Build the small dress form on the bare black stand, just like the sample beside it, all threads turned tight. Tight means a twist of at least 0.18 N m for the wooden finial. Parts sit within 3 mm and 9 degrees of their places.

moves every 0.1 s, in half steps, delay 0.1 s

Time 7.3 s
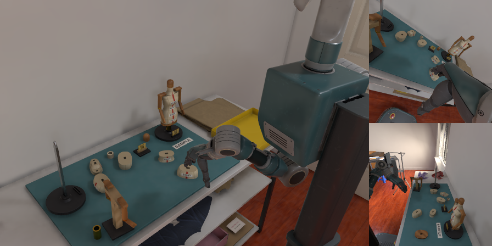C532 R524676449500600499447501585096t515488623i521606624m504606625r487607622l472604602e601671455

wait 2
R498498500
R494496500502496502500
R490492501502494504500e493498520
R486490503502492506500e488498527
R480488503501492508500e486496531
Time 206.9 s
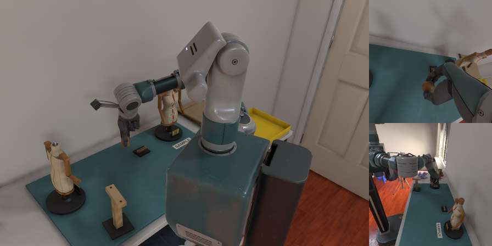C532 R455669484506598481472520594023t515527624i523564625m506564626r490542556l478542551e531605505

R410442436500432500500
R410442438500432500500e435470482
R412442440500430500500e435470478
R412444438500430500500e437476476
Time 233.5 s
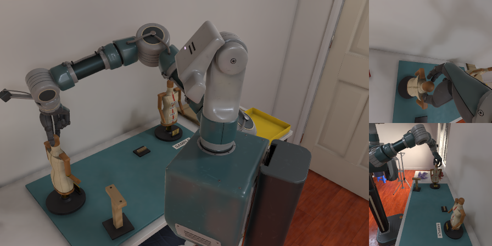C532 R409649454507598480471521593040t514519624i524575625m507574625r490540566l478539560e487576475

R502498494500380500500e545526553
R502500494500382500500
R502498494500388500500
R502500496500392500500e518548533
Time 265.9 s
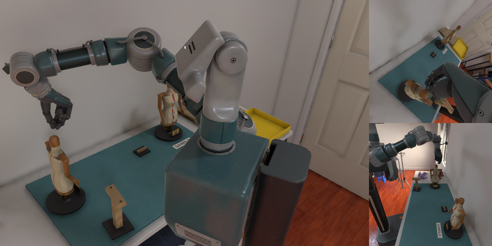C532 R409641460489598482555521581000t516545623i524554626m506553625r490541561l478541555e480578468

hold
hold
R500498496500492500500t499498501i500499500m500502500
R500498494500484500500t499487502i501509501m500511501r500500502l500500501
R502498492500476500500t499476501i501516500m500520500r500498503l501498503
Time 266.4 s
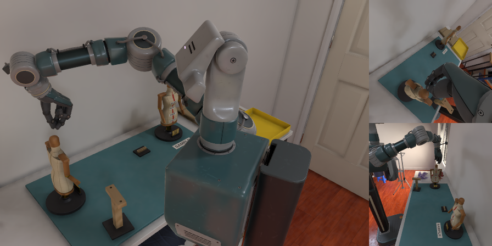C532 R409641460490598481552521583000t516545624i524555626m506554625r490541561l478540555e480577468

R503498490502468500500t499474500i500518499m500522500r500498504l500499504e508492504
R501498488502464500500i499515499r500499503l501499503e510490505
R501498488502464500500i499509500l500500502e510494507
R501498488500464500500r500501501e511496509
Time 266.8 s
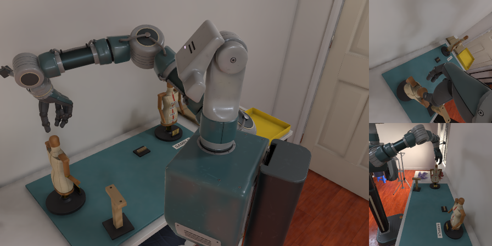C532 R409641459494598480532521593042t515518624i524574625m506576625r490539565l479539559e482575469

R501498490500464500500
R501498490500464500500
R501498490500464500500
R501498488500464500500
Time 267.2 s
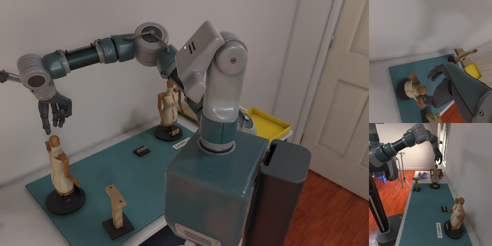C532 R409640457499598479510521597046t515516624i524577626m506577625r490540566l479539560e484575471

R503498488500464500500
R501498488500464502500
R501498488500464502500e511498511
R501498490502464500500
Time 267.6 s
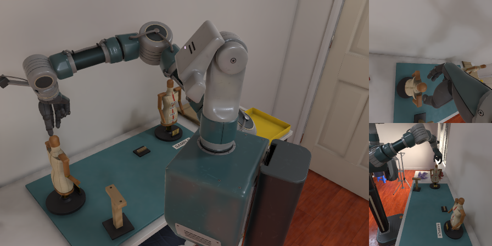C532 R409640455504598479480521596046t515516624i524577626m506577625r490540566l479539560e488575475

R501498488502466500500
R501500490500474500500
R502500494500482500500
hold
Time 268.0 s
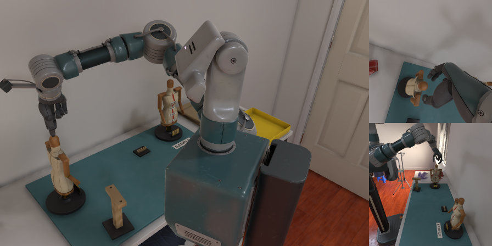C532 R409640454509598481460521589046t515516624i524577626m506577625r490540566l479539560e490575477

hold
R500498496500500500500
hold
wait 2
R500516498
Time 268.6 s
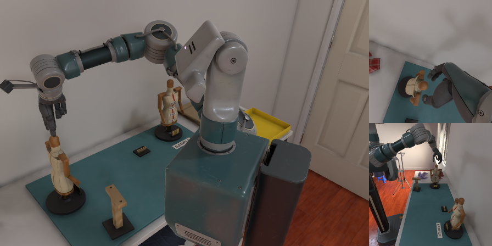C532 R409640454509598481457521588046t515516624i524577626m506577625r490540566l479539560e490575477

R500534498
R500542498
R500540498498500500500
R500530498e492512501
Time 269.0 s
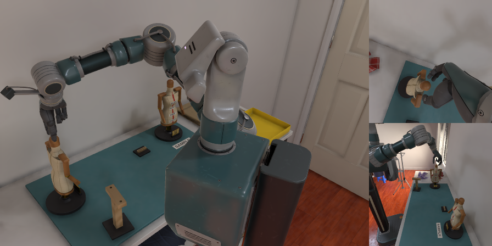C532 R409646454509598481458521588046t515516624i524577626m506577625r490540566l479539560e489577478

R500518498
hold
R502502496
hold
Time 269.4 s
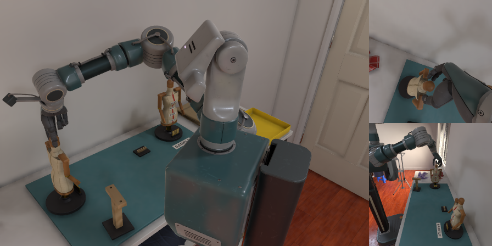C532 R409650454509598480458522588046t515516624i524577626m506577625r490540566l479539560e488579478

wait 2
Rt500506500i500494500m500495500
hold
Ri500494500m500495500
Rt500504500i500494500m500495500
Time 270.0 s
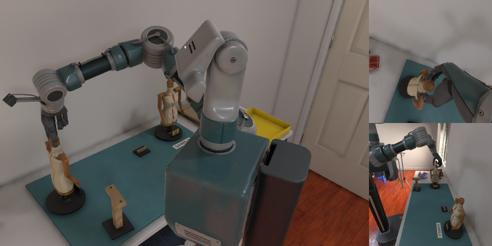C532 R409650454509598480458522588036t515521624i524572626m506573625r490540566l479539560e488579478

Ri500494500m500495500
Rt500503500i500494500m500495500
Rt500503500i500499499m500501500
Rt500504500m500501499
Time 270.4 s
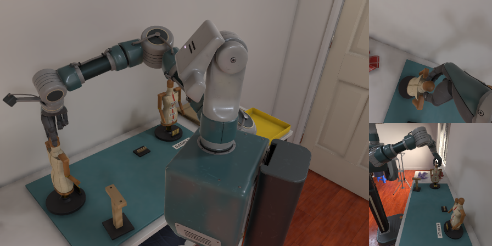C532 R409650454509598481458522588029t515524624i524567626m506569626r490540566l479539560e488579478

hold
Rt500504500
Rt500504500i499500500
Rt501504499i499498500m500498500
Rt502515496i499492498m500493498r500500498l500500498
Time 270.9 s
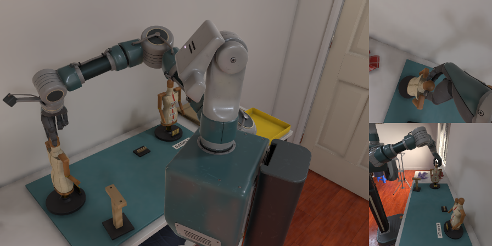C532 R409650454509598480458522588026t515529624i524569625m506571625r490540566l479539560e488579478

Rt503525491i498486496m499487496r500500497l501500497
Rt503529488i498484495m499486495
Rt503526490i498486496r500500497l501501497
R500498498500504500500t503527490i498486496r500500497
R502498500500510500500t504530487i498484495m500485494l500500498
R502500500502514500500t504532486m500484494r500500497l500500498
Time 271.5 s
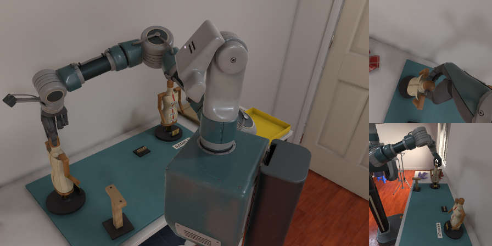C532 R409651454509598481458521588023t514530624i524566625m506569624r490540561l479540556e488579478

R502500500502516500500i498484495l500500498
R500500498500516500500r500501497l500501498
R500502500500516498500
R500502500500514498500
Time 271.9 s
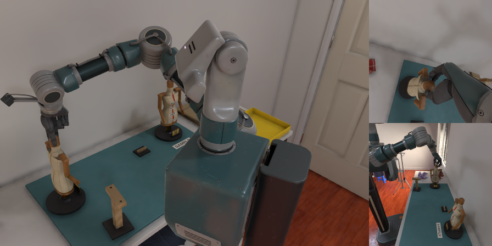C532 R409651454507598480468521592022t513530624i525565625m506569624r491540559l479540553e487579477

R500502500500510500500t508532486r499501499l500501498
R502502498500506500500
R502502498500506500500
R502502498500506500500t509533486r500501499
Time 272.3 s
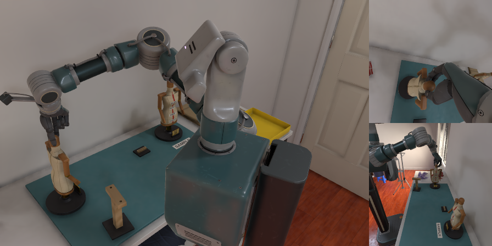C532 R408651454506598480475521595022t512530624i525564625m506569624r490541557l478541551e485579476

R502502500500506500500
R502504500500506500500
R502504498498506500500
R502504498498506498500
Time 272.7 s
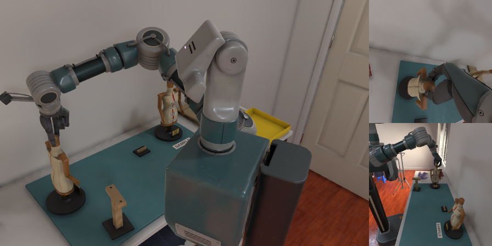C532 R408651454505598480478520595022t512530624i525564625m506569624r490542556l478541551e485579475

R502504500500506498500
R502504500500506500500t510533485r500501500
R502504500500506500500
R502504500498506500500
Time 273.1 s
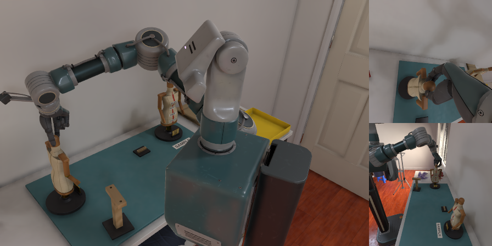C532 R408651454504598480481520596022t512530624i525564625m506569624r490542556l478541551e485579475

R502504498498506498500
R502504498498506498500t511534485
R502504498500506500500
R502504498500506500500
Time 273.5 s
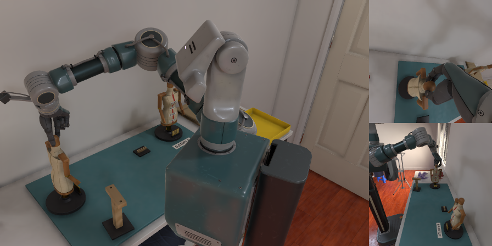C532 R408651454504598480485521597021t512530624i525563625m506569624r490543556l478541551e484580474

R502504498498506498500
R500500498500500500500t512534484i496487495
hold
hold
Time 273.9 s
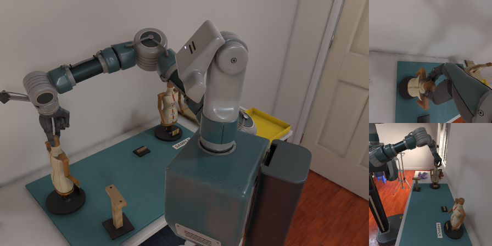C532 R408651454503598480486520597021t512530624i524563625m506569624r490543556l478541551e484579474

Rt513534485
hold
Rt509525491i498491497m500489496
Rt498507498i500498499m500497499
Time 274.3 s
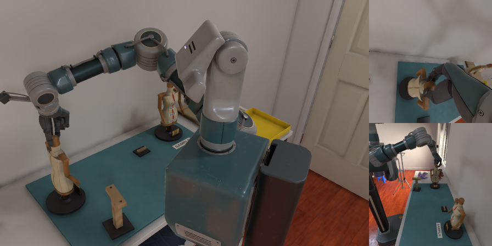C532 R408651454503598481486520597008t525539622i522559623m506566623r490543556l478541551e484580474

Rt488490502i501505501m500503501
R504496494t489482505i502507502m500508502
Rt493486503i501506502
Rt495492501i500505501m500505501
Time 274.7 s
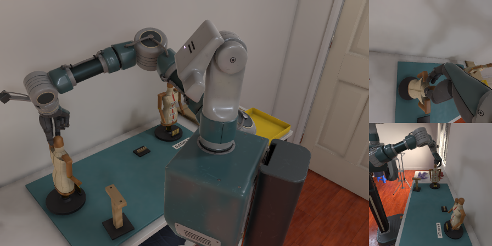C532 R408651454503598480486520597020t516532623i524564624m506569624r490543556l478541551e484579474

Rt497490500i500507501m500507501r500499502l500499501
Rt499484499i500513500m500512500l500499503
Rt501481500i500517500m500516500r500498506l500499503
Rt502482500i500519500m500518500r500499504l501499506
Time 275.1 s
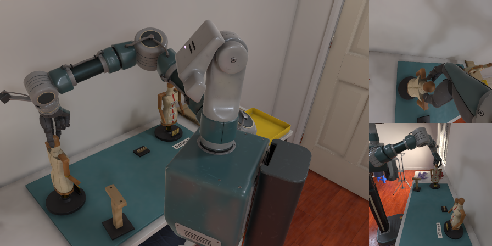C532 R408651454503598480486520597052t513514624i524578625m506582625r490542559l478540553e484579474

Rt501487500i500514500m500514500l500500504
Rt501493500m500507500r500500502l500500503
Rm500501500r500500502l500500502
Rm500497500
Rr500500502
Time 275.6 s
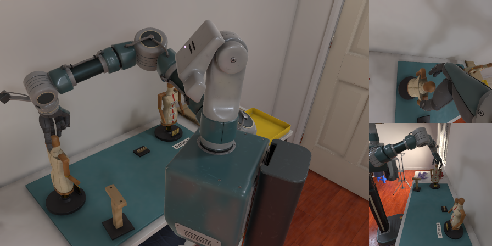C532 R408651454503598480486520597077t515501624i524592625m506593625r490541564l478540558e484579474

Rr500500502l501500501
R502496496
R502484496r500499501l500499501
R504468496r500499501
R512446497
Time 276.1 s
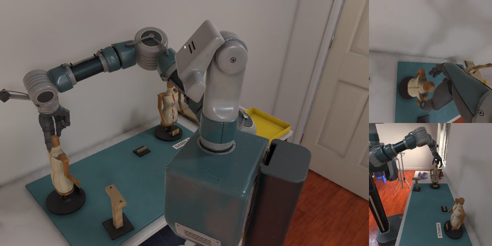C532 R408648454503598480486520597076t515501624i524592625m506592625r490540566l478539560e485578474

R524434496
R547436491
R565444488e549462517
R571452488
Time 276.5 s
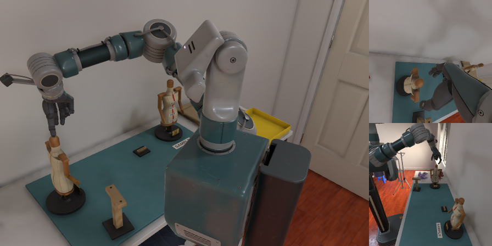C532 R417635453503598480486520597076t515501624i524592625m506592625r490540566l478539560e492571477

R565460488
R549474489
R531484492
R514492495
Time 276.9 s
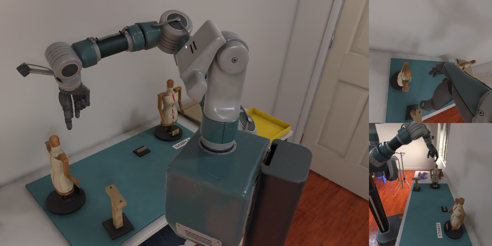C532 R427629452503598480486520597076t515501624i524592625m506592625r490540566l478539560e499568479

hold
hold
hold
hold
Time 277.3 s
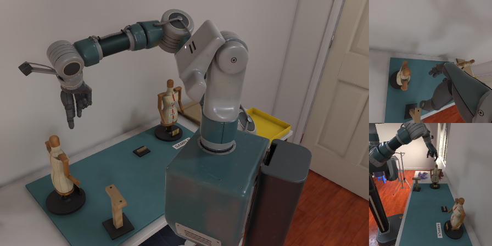C532 R428628451503598480486520597076t515501624i524592625m506592625r490540566l478539560e501567480

hold
hold
hold
hold
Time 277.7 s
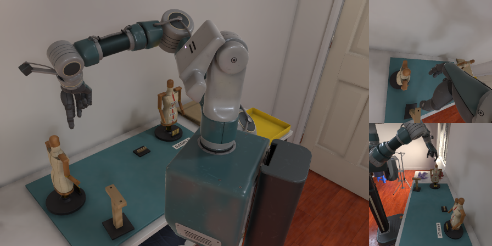C532 R428628452503598480486520597076t515501624i524592625m506592625r490540566l478539560e500567480

done
